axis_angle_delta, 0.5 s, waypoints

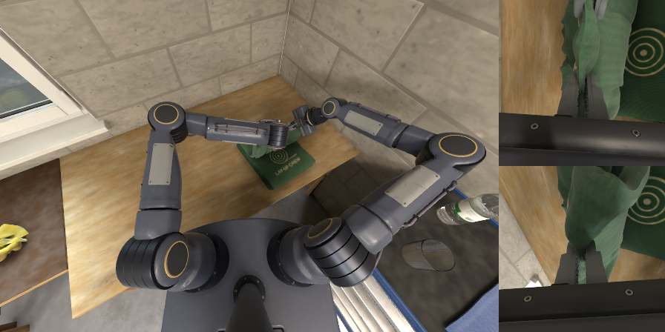R 568 -192 968, 32 55 -77, -73 -38 -57, 8. L 531 -116 967, 63 -6 -77, -73 -38 -57, 7. Base. Head -2 61. Camera 39 -5 1586, 48 -2 -88, -4 -100 0

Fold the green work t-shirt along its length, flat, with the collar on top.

right position: 6.2 3.2 6.8; rotation: 0.11 -0.99 0.00 0.5; gripper: 0.6
left position: 6.3 3.2 6.7; rotation: -0.03 -1.00 -0.06 0.4; gripper: 0.4
base: 0.0 0.0 0.0
head: -0.1 0.0
